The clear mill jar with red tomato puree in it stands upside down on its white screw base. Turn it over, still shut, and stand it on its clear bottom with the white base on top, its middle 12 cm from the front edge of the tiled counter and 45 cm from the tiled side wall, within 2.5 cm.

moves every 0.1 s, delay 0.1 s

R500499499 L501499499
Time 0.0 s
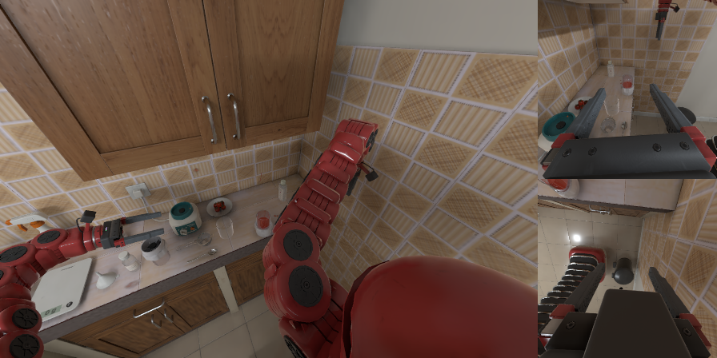C539 R573623380500600500590500543080e544560342 L415619348583522550553490416080e381604269

R498504506502500501500e501504503 Le498498502
R494512516504501502500e504512505 Le499497502
R490524530507501504500e506520508 Le499497501
R488534542510502505500e508526509 Le499498502
R488542549514502506500e509530508 Le499500502
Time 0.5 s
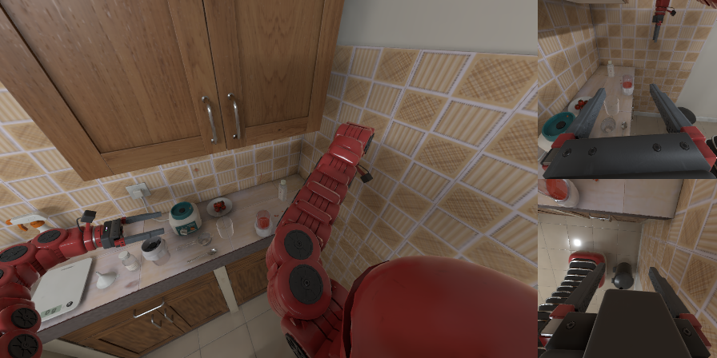C539 R571628386498600504591500542080e545563343 L415619348583522550553490416080e381603269

R491546552517502505500e510534506 Le500500502
R492550550519501505500e508540501 L501498498e500500502
R494551548522501504500e506541498 Le499500502
R499543539521502504500e506543493 Le499499502
R501529526516502503500e508547489 Le499498503
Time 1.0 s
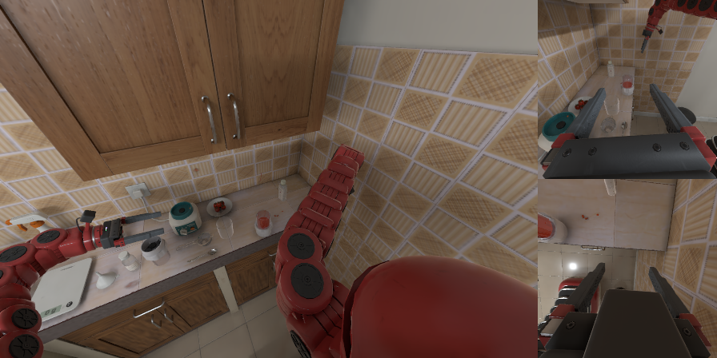C539 R567651409490595529591497541080e550581345 L415619348583523550554490416080e381604269

R499516514512501501500e509549486
R496511508509499501500e512545486
R492512505507498501500e512539486
R494512504506499502500e512530490
R495511505505499502500e510523492
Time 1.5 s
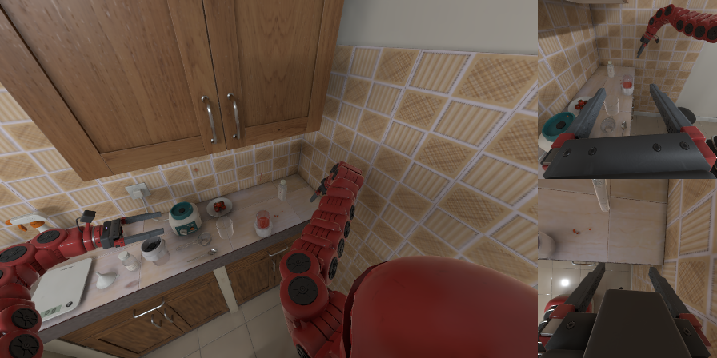C539 R566657414488590541591494540080e555598340 L415619348583522550553490416080e381603269

R496511505505499502500e509520494
R496511505506499501500e506519493
R496512505507500502500e509523489
R492516505510500503500e516533482
R489523502512500505500e525543475
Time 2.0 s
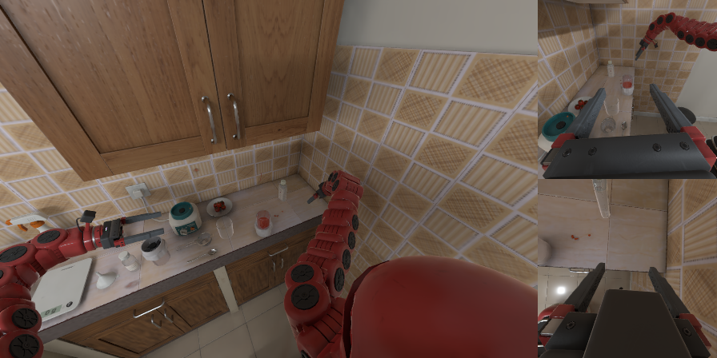C539 R564661416486587548591493540080e558604337 L415619348583522550553490416080e381603269

R485528501514499506500e529550470
R479532496516499509500e532557463
R472535490518500512500e529565455 Le499498502
R466534482520500515500e523567447 Le499498501
R464528476521501516500
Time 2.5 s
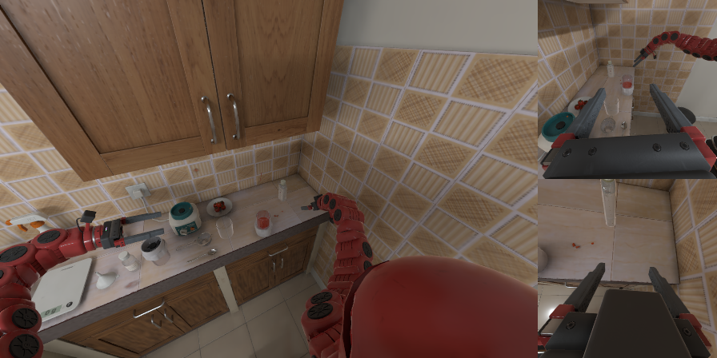C539 R556675416478574564592493539080e569625324 L415619348583522550553490416080e381604269

R464521472522501517500
R465515470522501517500
R467508469522500517500
R468503469522500516500
R469497468522499515500
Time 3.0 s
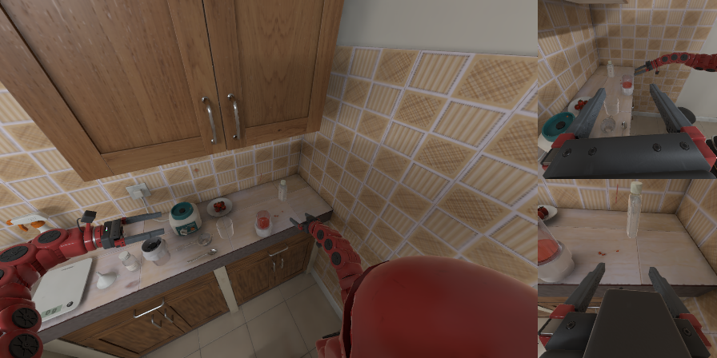C539 R541683405465546582593503537080e572648301 L415619348584522550553490416080e381603270

R469493469522498514500
R468489469522497512500
R465482471523495511500
R461480471523493509500
R457479470524490507500
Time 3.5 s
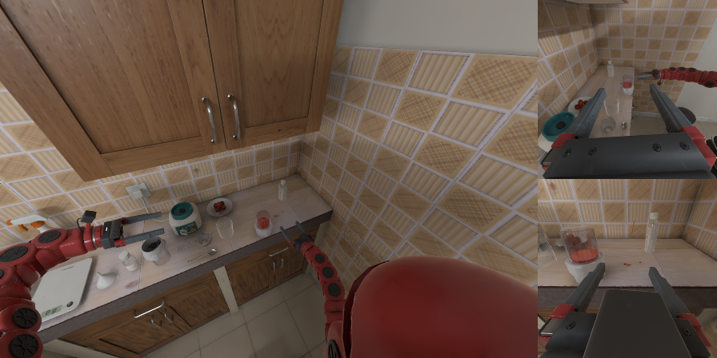C539 R527682391456514589590509543080e558667282 L415620348583522550553490416080e381603270

R458481473521489504500 L501499499
R462485477517490501500
R474491485511492500500
hold
R495497497
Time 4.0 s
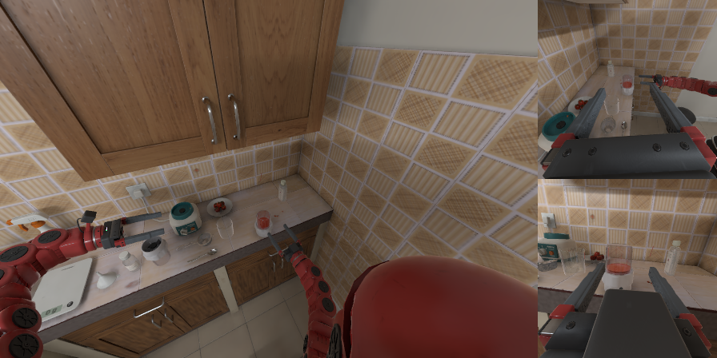C539 R512676381446490583584501555080e541672276 L415620348583522550553490416080e381603270

hold
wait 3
R501499499
hold
R501498499
hold
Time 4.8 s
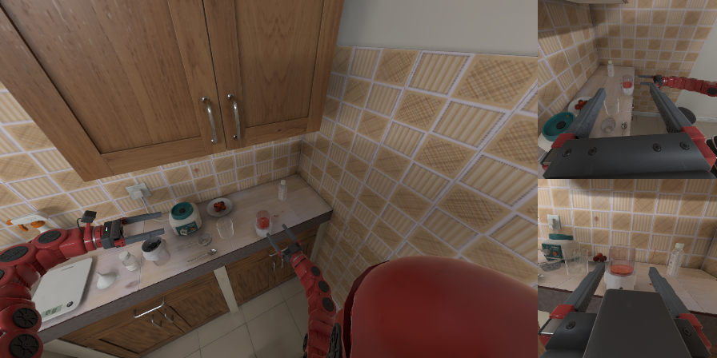C539 R511676381445490583583500556080e541672276 L415620348583522550553490416080e381603270

hold
R501499499
hold
R500500500
R493503504
R484507510
R476509519
R472508527
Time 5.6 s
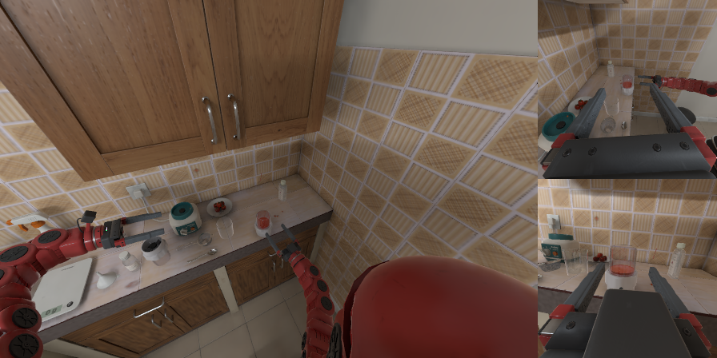C539 R509677383445489583583500556080e540673278 L415620348583522550553490416080e381604270

R472504533
R473502535499500499500
R476499534
R478500529
R484499522
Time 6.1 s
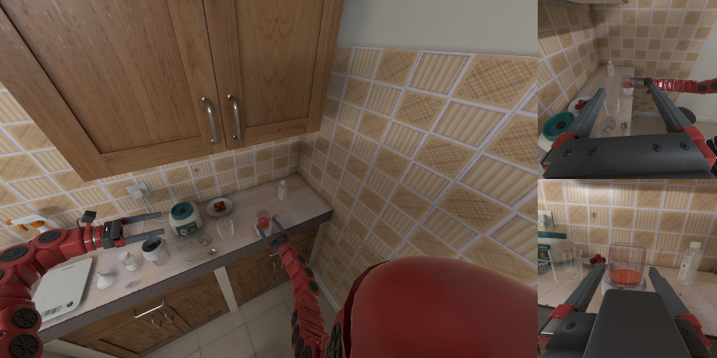C539 R497679397445489583583500555080e533669295 L415620348583522550553490416080e381604269

R488499515
hold
R498499503
hold
R501499500500500500460
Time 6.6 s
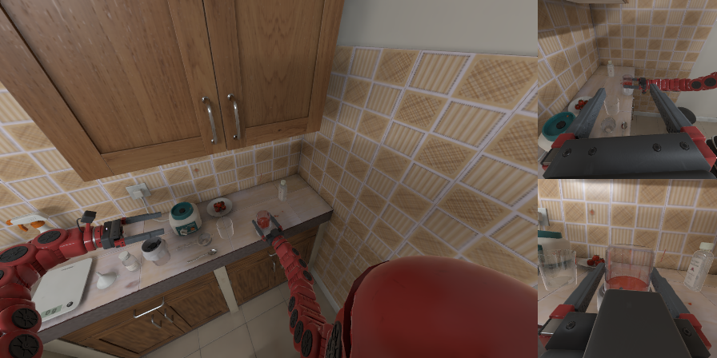C539 R493679402445490583583500556080e533668299 L415620348583522550553490416080e381604269

R501499500500500500460
R501499499500500500460
R501499499500500500460
R500499499500500500490
R500499499500500500490
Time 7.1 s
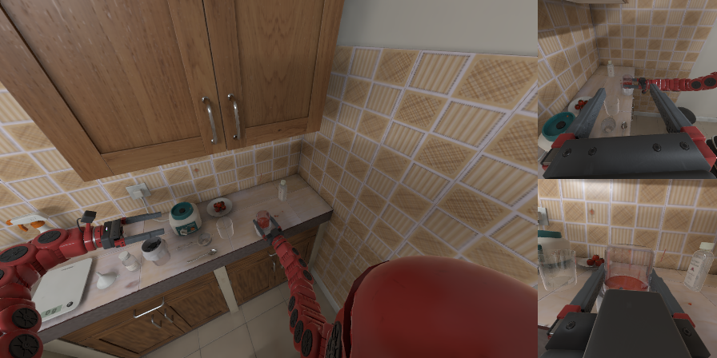C539 R493679402445490583583500556070e533668299 L415620348583522550553490416080e381604269

R501498499500500500490
R501491499
R501482499
R501468499500500500500e499499493
R501459499
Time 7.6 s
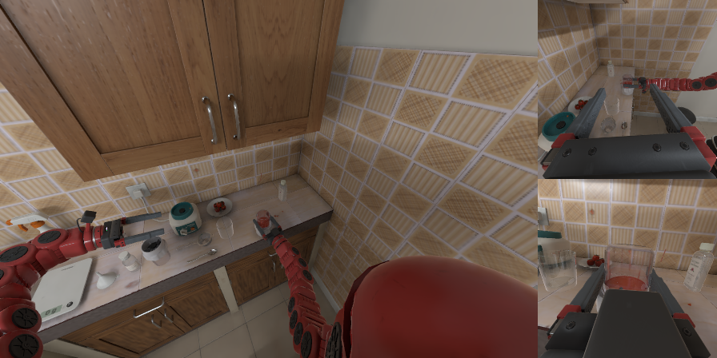C539 R493676402445491583583500556069e532667297 L415620348583522550553490416080e381603269

R499465498
hold
L501499499
hold
hold
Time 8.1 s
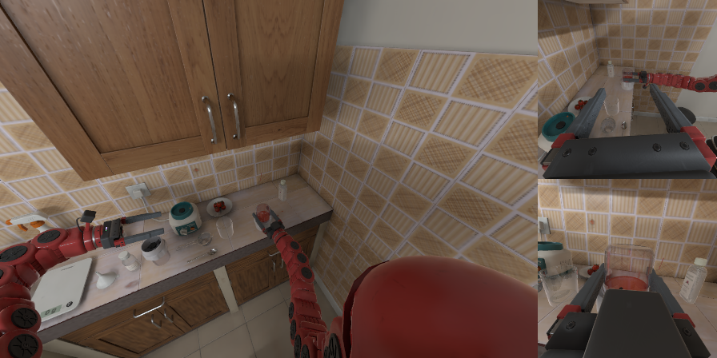C539 R493667402445490583583500555069e532667296 L415619348583522550553490416080e381603269

R501497499
hold
hold
hold
hold
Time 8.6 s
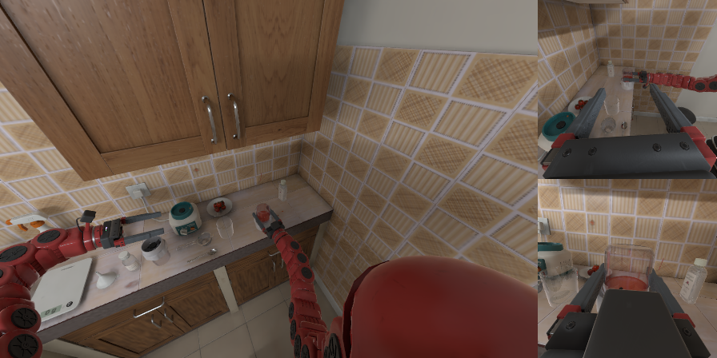C539 R493666402445490583583500556069e532666296 L415619348583522550553490416080e381603269

hold
hold
hold
R501495500496499506500
R500492501491498513500
